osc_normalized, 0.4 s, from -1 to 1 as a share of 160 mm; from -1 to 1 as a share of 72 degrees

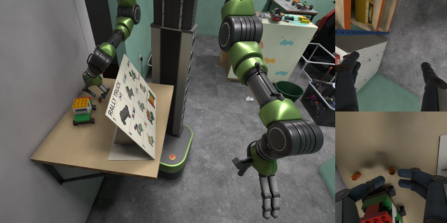R 324 -269 37, -1 2 -100, -24 97 3, 24, tips 0 -20 128, 12 20 130, -12 21 130. L 617 500 140, 31 16 -94, -83 -43 -34, 126, tips 0 75 145, 12 -74 147, -12 -74 147. Base. Camera 921 316 662, -69 -22 -69, -34 94 4

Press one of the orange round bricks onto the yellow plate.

[0.000, 0.006, -0.081, 0.000, 0.000, 0.000, 0.66, 0.000, -0.004, 0.012, 0.000, -0.007, 0.001, 0.000, -0.011, -0.005, 0.000, 0.000, 0.000, 0.000, 0.000, 0.000, -1.00, 0.000, 0.000, 0.000, 0.000, 0.000, 0.000, 0.000, 0.000, 0.000, 0.000, 0.000, 0.000]
